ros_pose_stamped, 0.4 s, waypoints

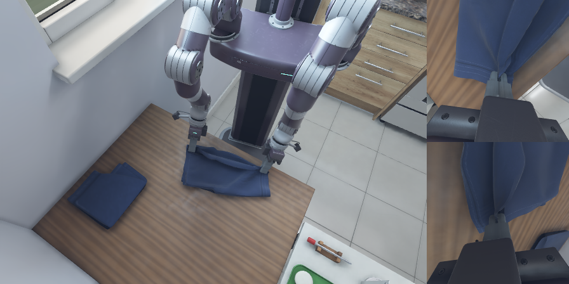R 344 -208 33, 46 -3 -89, 86 25 44, 3. L 338 105 33, 45 -13 -88, -87 -27 -41, 4. Base. Camera 807 15 957, -49 -14 -86, -32 95 3
right_pose: {position: {x: 0.3436, y: -0.2083, z: 0.0326}, orientation: {x: 0.599, y: 0.765, z: 0.137, w: 0.195}}
right_gripper: {position: 0.0030}
left_pose: {position: {x: 0.3382, y: 0.1047, z: 0.0328}, orientation: {x: -0.765, y: 0.596, z: -0.227, w: 0.090}}
left_gripper: {position: 0.0038}
base: {forward: 0.0000, left: 0.0000, turn_left: 0.000}

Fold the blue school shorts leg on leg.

right_pose: {position: {x: 0.3379, y: -0.2104, z: 0.0343}, orientation: {x: 0.599, y: 0.764, z: 0.139, w: 0.197}}
right_gripper: {position: 0.0233}
left_pose: {position: {x: 0.3393, y: 0.1015, z: 0.0348}, orientation: {x: -0.765, y: 0.596, z: -0.226, w: 0.090}}
left_gripper: {position: 0.0239}
base: {forward: -0.0002, left: 0.0000, turn_left: 0.000}
